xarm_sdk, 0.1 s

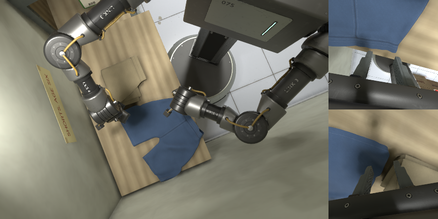R 513 -327 108, 0 0 -100, -21 -98 0, 44. L 376 -78 107, 0 0 -100, -70 -71 0, 45. Base. Camera 502 -118 1226, -7 -2 -100, -33 94 0
right.set_servo_cartesian([512.7, -327.4, 107.8, -179.8, -0.2, -12.2])
right.set_gripper_position(338)
left.set_servo_cartesian([375.9, -78.5, 107.2, -179.8, 0.0, -44.8])
left.set_gripper_position(348)
base.move(0.0, 0.0, 0.0)

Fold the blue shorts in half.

right.set_servo_cartesian([502.3, -337.6, 108.1, -179.7, -0.2, -13.2])
left.set_servo_cartesian([371.3, -85.9, 107.0, -179.9, -0.2, -45.7])
base.move(3.5, 0.0, 0.5)
